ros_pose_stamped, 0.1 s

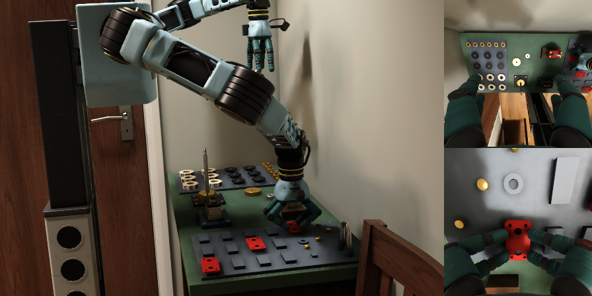R 432 -137 811, 0 0 -100, -100 1 0, 24, tips 19 -20 109, 19 20 109, -19 20 109, -19 -20 109. L 441 216 1193, 0 0 -100, 0 -100 0, 112, tips 19 66 131, 19 -66 131, -19 -66 131, -19 66 131. Base. Camera 99 -1387 1305, 13 97 -21, 99 -14 -5
right_pose: {position: {x: 0.4325, y: -0.1372, z: 0.8110}, orientation: {x: 0.703, y: -0.711, z: 0.000, w: 0.000}}
right_gripper: {position: 0.0239}
right_thumb: {thumb_x: 0.0186, thumb_y: -0.0200, thumb_z: 0.1089}
right_index: {index_x: 0.0186, index_y: 0.0201, index_z: 0.1089}
right_middle: {middle_x: -0.0186, middle_y: 0.0201, middle_z: 0.1088}
right_ring: {ring_x: -0.0186, ring_y: -0.0200, ring_z: 0.1087}
left_pose: {position: {x: 0.4414, y: 0.2157, z: 1.1928}, orientation: {x: 1.000, y: 0.000, z: -0.001, w: 0.001}}
left_gripper: {position: 0.1117}
left_thumb: {thumb_x: 0.0186, thumb_y: 0.0661, thumb_z: 0.1310}
left_index: {index_x: 0.0186, index_y: -0.0661, index_z: 0.1310}
left_middle: {middle_x: -0.0186, middle_y: -0.0661, middle_z: 0.1310}
left_ring: {ring_x: -0.0186, ring_y: 0.0661, ring_z: 0.1310}
base: {forward: 0.0000, left: 0.0000, turn_left: 0.000}

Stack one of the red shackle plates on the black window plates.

right_pose: {position: {x: 0.4281, y: -0.1342, z: 0.8154}, orientation: {x: 0.703, y: -0.711, z: 0.000, w: 0.000}}
right_gripper: {position: 0.0089}
right_thumb: {thumb_x: 0.0186, thumb_y: -0.0150, thumb_z: 0.1059}
right_index: {index_x: 0.0186, index_y: 0.0131, index_z: 0.1049}
right_middle: {middle_x: -0.0186, middle_y: 0.0131, middle_z: 0.1048}
right_ring: {ring_x: -0.0186, ring_y: -0.0120, ring_z: 0.1047}
left_pose: {position: {x: 0.4416, y: 0.2157, z: 1.1927}, orientation: {x: 1.000, y: 0.000, z: 0.000, w: 0.000}}
